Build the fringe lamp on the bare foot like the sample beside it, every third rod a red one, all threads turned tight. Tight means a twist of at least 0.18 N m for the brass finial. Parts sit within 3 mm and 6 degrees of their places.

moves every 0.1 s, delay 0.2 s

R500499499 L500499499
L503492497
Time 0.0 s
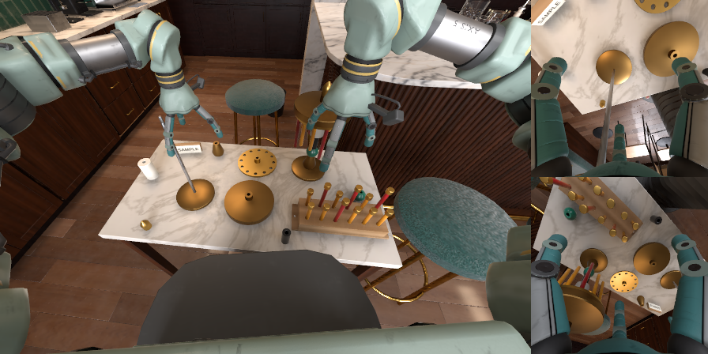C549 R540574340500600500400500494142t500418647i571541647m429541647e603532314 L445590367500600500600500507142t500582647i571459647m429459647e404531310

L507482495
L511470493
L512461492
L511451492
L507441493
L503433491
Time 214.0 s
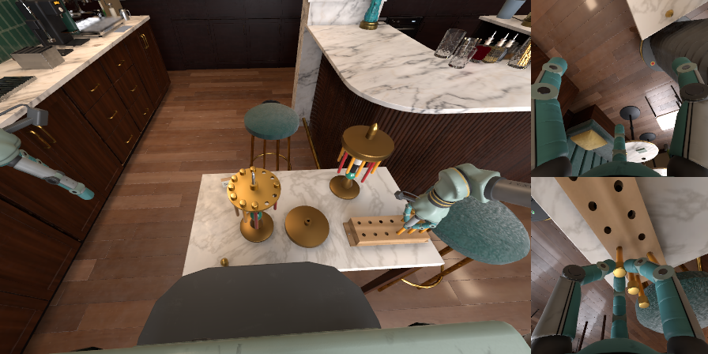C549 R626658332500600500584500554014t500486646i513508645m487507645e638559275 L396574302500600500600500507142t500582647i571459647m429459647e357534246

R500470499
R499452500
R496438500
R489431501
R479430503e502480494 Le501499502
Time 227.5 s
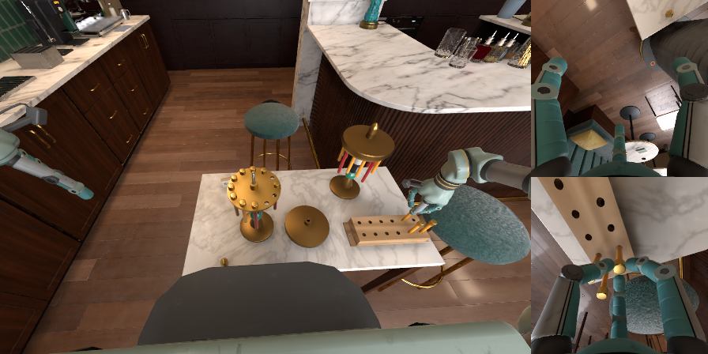C549 R636657345500600500574500568017t500484647i515508647m486508647e633562285 L396574302500600500600500507142t500582647i571459647m429459647e358534246

Rt500507496i490494494m510494494
Rt500512493i484491490m516491490
Ri483491490m516491490
hold
R500497499
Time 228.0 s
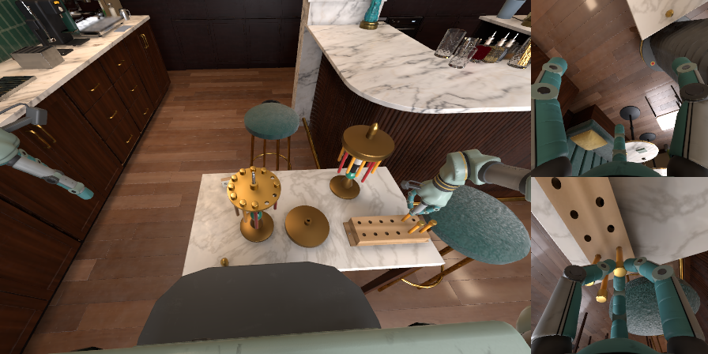C549 R637657345500600500574500568013t500486646i513508646m487507646e633562285 L396574302500600500600500507142t500582647i571459647m429459647e358534246

R500485498
R499470499
R496452498
R489440498500499500500
R473441496500496500500
R456448494500493500500
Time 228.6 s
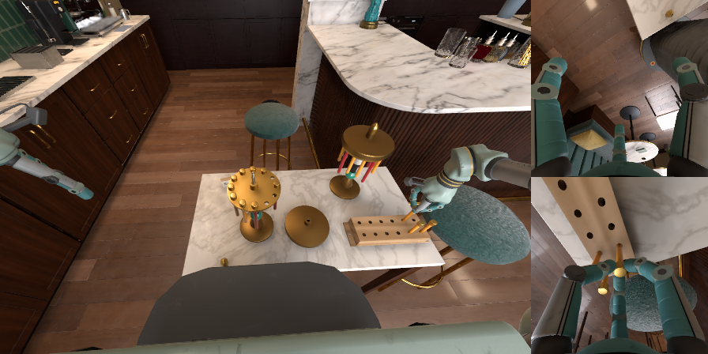C549 R636649345500600500574500568013t500486646i513508646m487507646e636557281 L396574302500600500600500507142t500582647i571459647m429459647e357534246

R443458492500491500500
R436463491500490500500e498484502
R433465491500490500500
R432466491500490500500
R432466491500490500500
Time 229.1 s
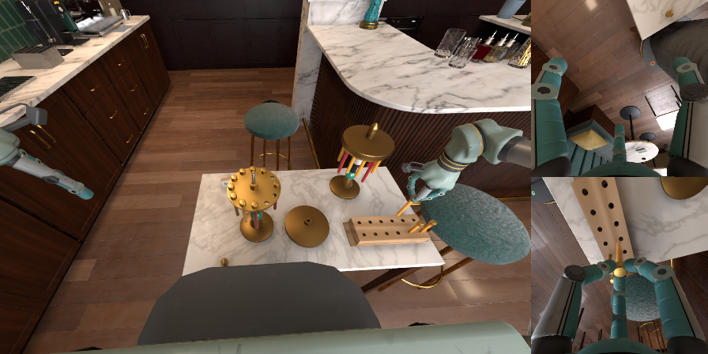C549 R618630343500600500567500574013t500486646i513508646m487507646e637550278 L396574302500600500600500507142t500582647i571459647m429459647e358534246

R432467491500490500500
R432467491499490500500
R432467491499490500500
R432467490499490501500
R432466491500490501500
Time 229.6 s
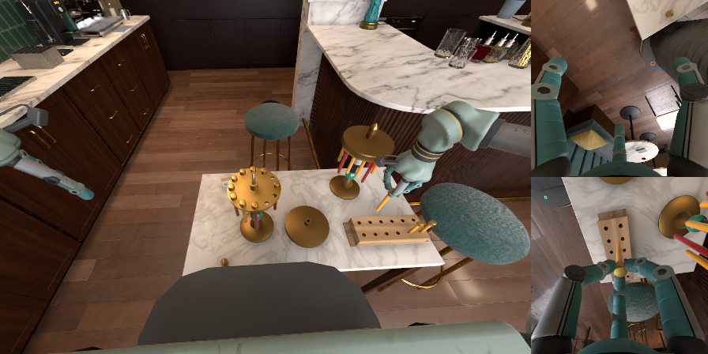C549 R592618340501600500556499583013t500486646i513508646m487507646e633545286 L396574302500600500600500507142t500582647i571459647m429459647e358534246

R432467490500490501500e472479535
R433466490500490500500
R433467490500489500500
R433467491500489500500
R432467491500490501500
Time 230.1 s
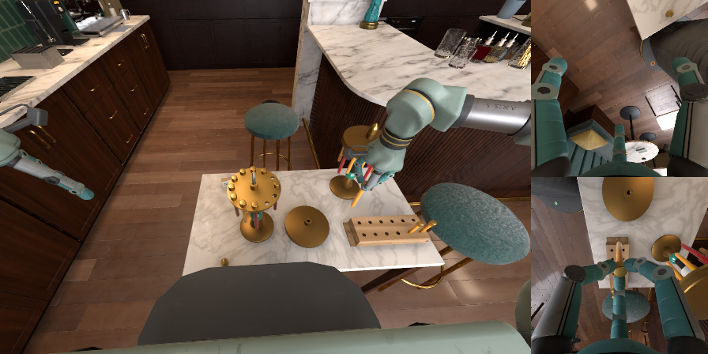C549 R566606337500600500545500590013t500486646i513508646m487507646e622537299 L396574302500600500600500507142t500582647i571459647m429459647e358534246

R432467491500490501500
R433466491500490501500
R433467490500490500500
R433467490500490500500
R433467490500490500500
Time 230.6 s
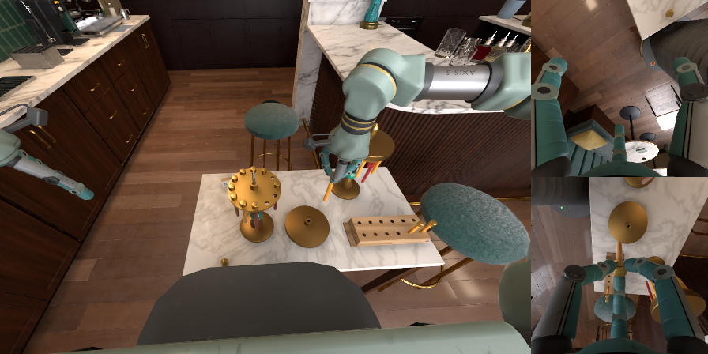C549 R540593334500600500532500595013t500486646i513508646m487507646e604528312 L396574302500600500600500507142t500582647i571459647m429459647e358534246

R433467491500489501500
R434471491500489501500
R439487491500490501500
R447506492500492500500
R464523494
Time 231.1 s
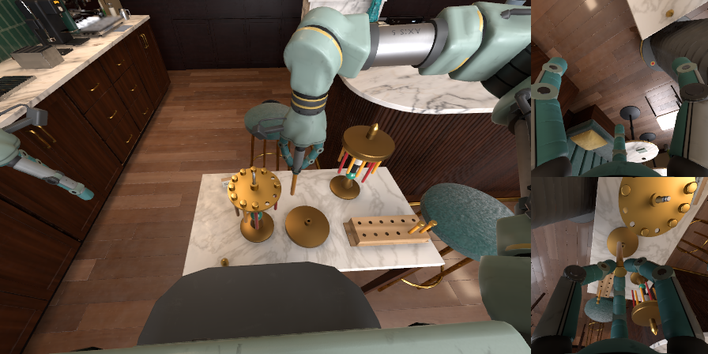C549 R514581330500600500518500598013t500486646i513508646m487507646e581519321 L396574302500600500600500507142t500582647i571459647m429459647e358534246

R480531497
R493525498500499501500
hold
hold
hold
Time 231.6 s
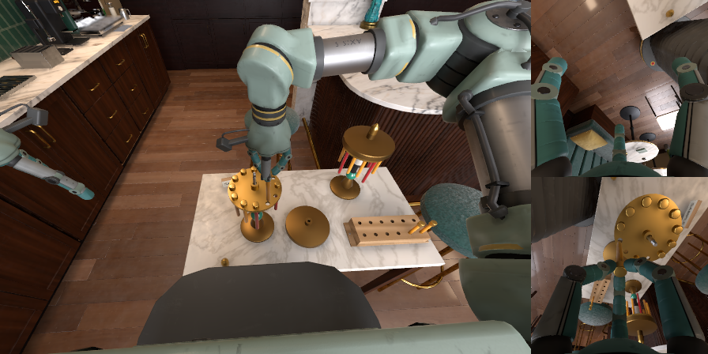C549 R502589329501600500512500599013t500486646i513508646m487507646e572524325 L397574302500600500600500507142t500582647i571459647m429459647e359534246

hold
hold
hold
hold
R503499499m516493491
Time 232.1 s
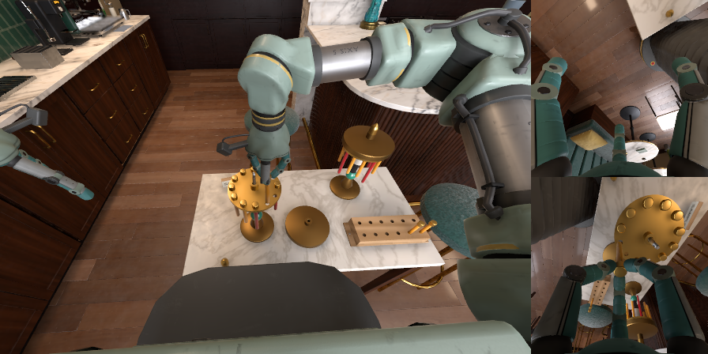C549 R501590329500600500512500599013t500486646i513508646m487507646e572525325 L396574302500600500600500507142t500582647i571459647m429459647e358534246

R504499499
hold
hold
hold
hold
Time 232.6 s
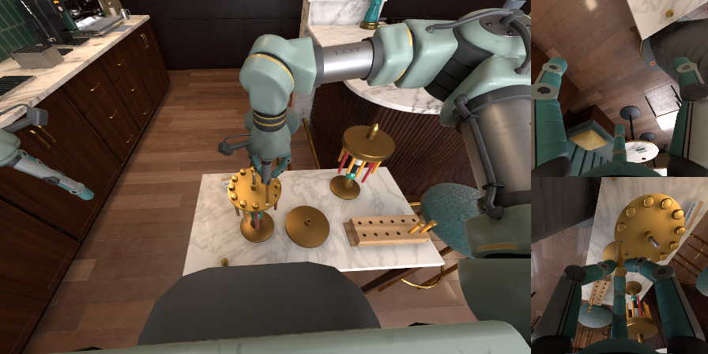C549 R502590329500600500512500599013t500486646i514508646m487508646e572525325 L396574302500600500600500507142t500582647i571459647m429459647e358534246

R501499500
R501501500
R500503501
R500505501
R500505501
R500505500
R501505499
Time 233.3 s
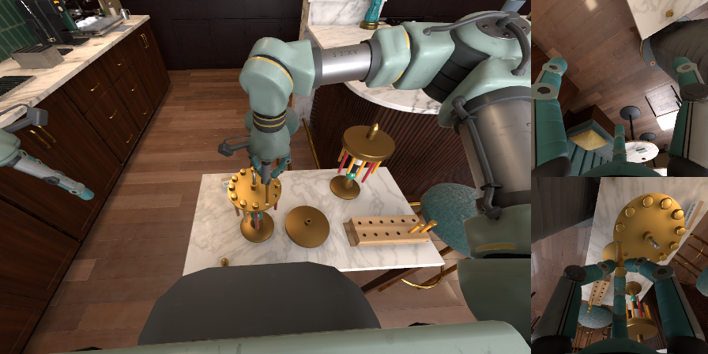C549 R502592330500600500512500599013t500486646i514508646m487508646e572526325 L396574302500600500600500507142t500582647i571459647m429459647e358534246

R501505499
R501505498
hold
hold
hold
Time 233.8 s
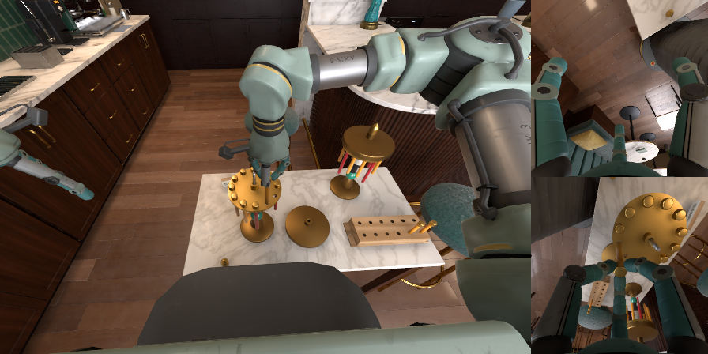C549 R502594330500600500512500599013t500486646i514508646m487508646e572527326 L396574302500600500600500507142t500582647i571459647m429459647e358534246

hold
R502510499
R502522499i483491490m515492491
R502537499
R502546498
R502550498
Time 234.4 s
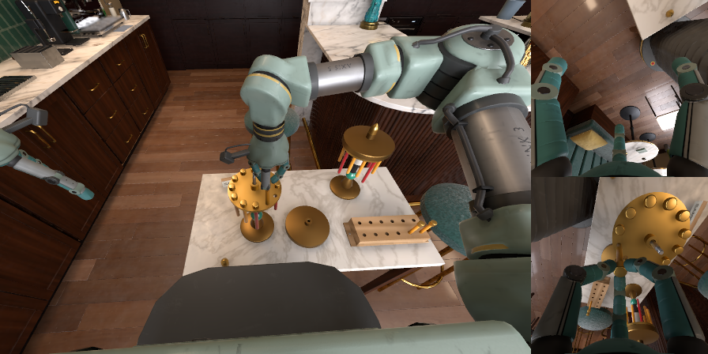C549 R502599330500600500512500599013t500486646i513508646m487508646e572531327 L396574302500600500600500507142t500582647i571459647m429459647e358534246

R502547498
R502537498
R501526498t500508496i487493493m511494494
R501515498t500503499i495498498m504498498
Rt500499500i501500500m499500500
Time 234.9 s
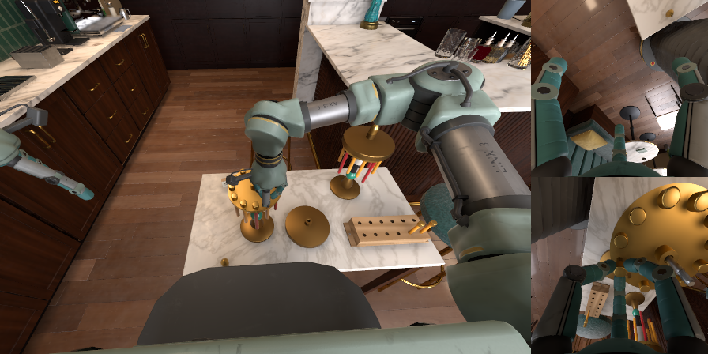C549 R502616329500600500512500599013t500486646i514508646m487508646e571542328 L396574302500600500600500507142t500582647i571459647m429459647e358534246

R501502499t500498500i502501500m499501500
Rt500497500i503501500m498502500
Rt500496500i503502500m497502500
Rt500495500i504502500m496502500
Ri502502500
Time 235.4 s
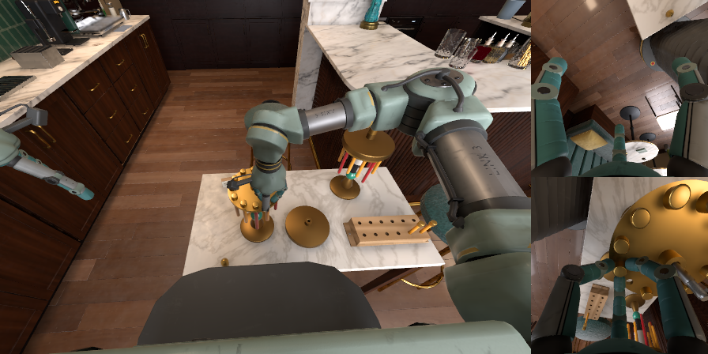C549 R502619329500600500512500599021t500482646i517509647m484509647e571543329 L396574302500600500600500507142t500582647i571459647m429459647e358534246

Ri501501500
R501497499t500499500
R502486499
R503472499
R510455499
R519447499500501500500t500499500i501500500m499501500
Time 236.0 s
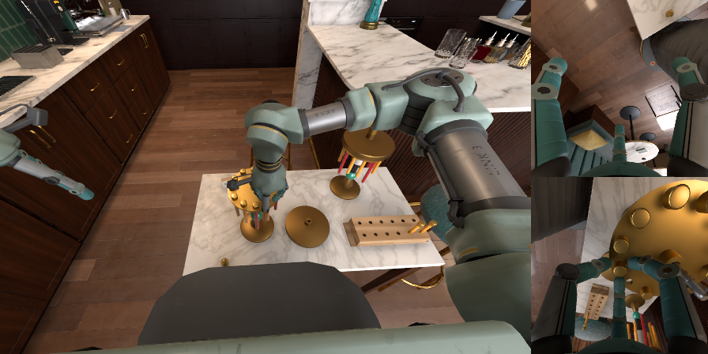C549 R502617329500600500512500599027t500478646i519511647m481511647e571541328 L396574302500600500600500507142t500582647i571459647m429459647e358534246

R534455499500505500500
R548471499500509500500
R560493499500512500500e554502482
R566509500500514500500
R569520500500514500500
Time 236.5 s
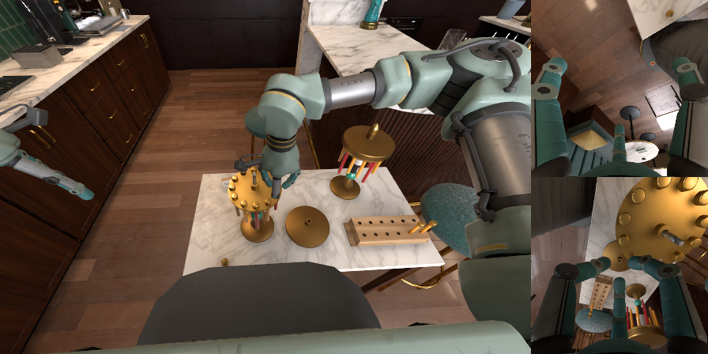C549 R512602330500600500518500598029t500477646i520511647m481511647e585532324 L397574302500600500600500507142t500582647i571459647m429459647e359534246

R570524500500513500500
R569526500500513499500
R569526499500513499500
R569526499500513499500
R570526500500513500500
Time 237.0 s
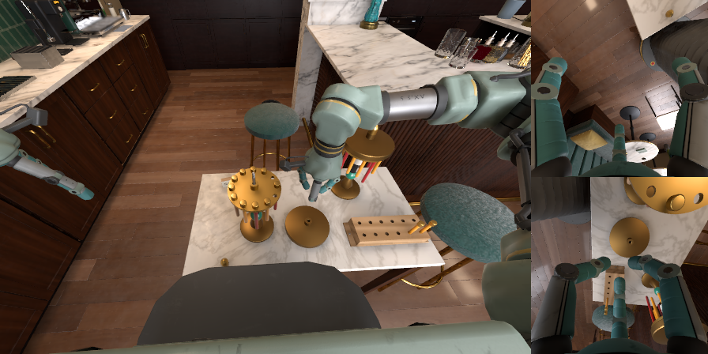C549 R538609330500600500535500594029t500477646i520511647m480512647e608539313 L396574302500600500600500507142t500582647i571459647m429459647e358534246

R570526500500512500500
R570526500500512500500
R570526500500513500500
R570526500500513500500
R569526500500513500500
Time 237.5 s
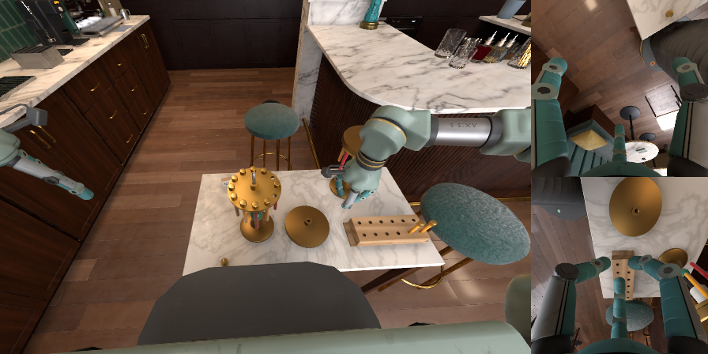C549 R564620331500600500550500586029t500477646i520511647m480512647e626546296 L396574302500600500600500507142t500582647i571459647m429459647e358534246

R569526500500513499500
R569526500500513499500
R569526500500512499500
R570526499501512500500
R569525499501512500500
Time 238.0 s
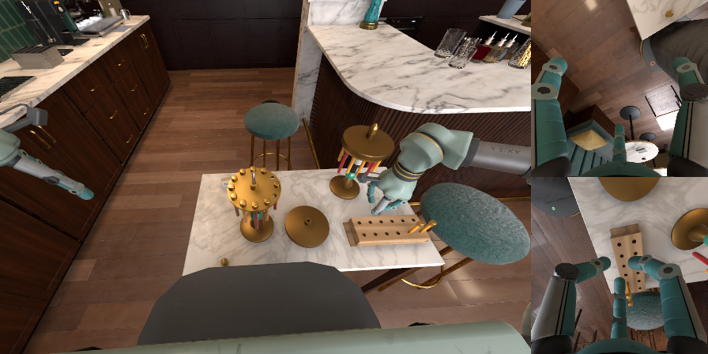C549 R591630332500600500565500576029t500477646i520511647m480512647e636551280 L396574302500600500600500507142t500582647i571459647m429459647e358534246

R569525499501513500500
R569525500500513499500
R569525500500513499500
R567525500500512499500
R558521500501511500500
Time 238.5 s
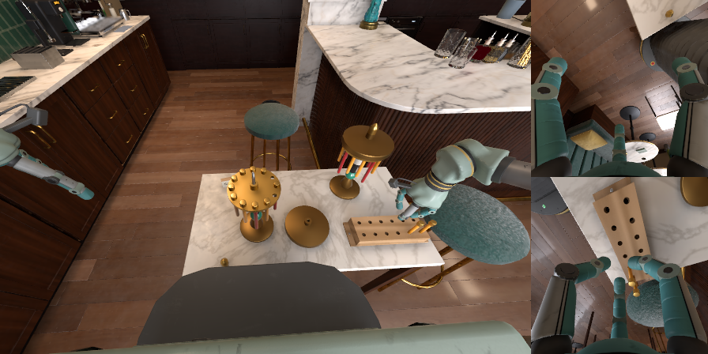C549 R618641332500600500576500564029t500477646i520511647m480512647e640554271 L396574302500600500600500507142t500582647i571459647m429459647e358534246

R547517500501509500500
R530510499
hold
R505500499500501499500
hold
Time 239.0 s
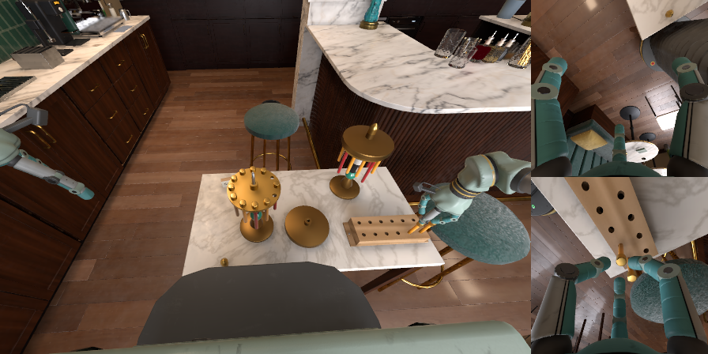C549 R637648333499600500584500554029t500477646i520511647m480512647e640557270 L396574302500600500600500507142t500582647i571459647m429459647e357534246

hold
hold
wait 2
R498498499
R497498499
hold
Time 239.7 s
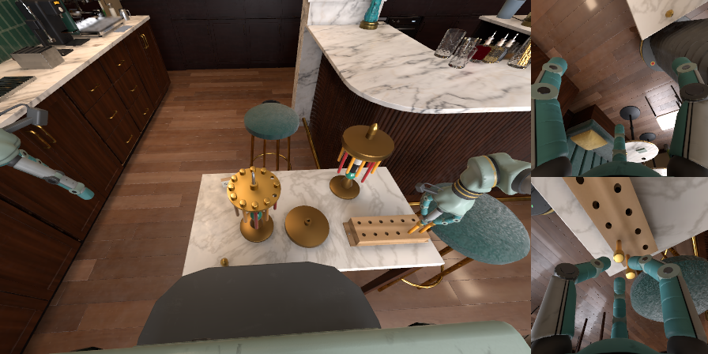C549 R638649333500600500584500554029t500477646i520511647m480512647e640557270 L396574302500600500600500507142t500582647i571459647m429459647e357534246

hold
hold
hold
R500508499e498500506
R500517499t500504500i496498500m504498500
R500525499t500505500i495498500m504497500
